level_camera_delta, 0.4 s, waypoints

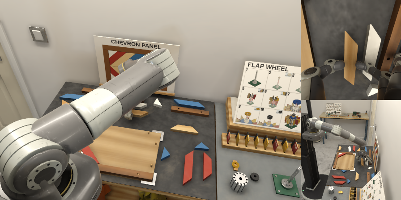R -72 927 893, 1 100 6, 18 -6 98, 27, tips 0 -28 157, 30 120 161, 0 22 160, -30 120 161. Base. Camera 1794, 2 69 73, 100 -3 0

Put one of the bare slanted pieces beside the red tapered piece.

R496467491500502500485t500503500i500491507m500496499r500496503 B500500500
